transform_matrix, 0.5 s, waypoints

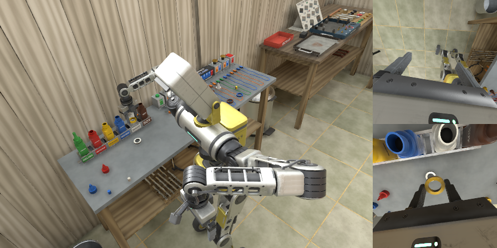R 202 -547 158, -1 0 -100, -97 -25 1, 47. L 302 317 360, 0 0 -100, 0 -100 0, 110. Base. Camera 493 656 1095, -36 -67 -65, -83 54 -9
right matrix: 0.253 -0.967 -0.007 0.202 -0.967 -0.253 0.000 -0.547 -0.002 0.006 -1.000 0.158; gripper: 0.047
left matrix: 1.000 0.000 0.000 0.302 0.000 -1.000 0.000 0.317 0.000 0.000 -1.000 0.360; gripper: 0.110
base: 0.000 0.000 0.000

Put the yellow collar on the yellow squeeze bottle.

right matrix: 0.305 -0.952 -0.004 0.338 -0.952 -0.305 -0.003 -0.607 0.002 0.004 -1.000 0.195; gripper: 0.037
left matrix: 1.000 0.000 0.000 0.303 0.000 -1.000 0.000 0.317 0.000 0.000 -1.000 0.360
